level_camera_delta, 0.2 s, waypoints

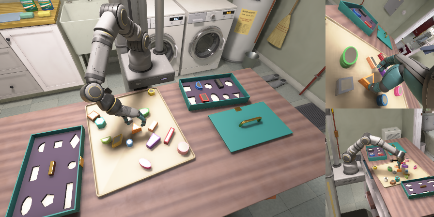R -105 559 392, 10 99 -1, 99 -10 -9, 47, tips 13 9 105, 20 70 106, 6 69 105. Base. Camera 1478, 1 76 65, 100 -2 0

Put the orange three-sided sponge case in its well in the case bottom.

R500520500500499500499t500501500i500499500m500499500 B500501500
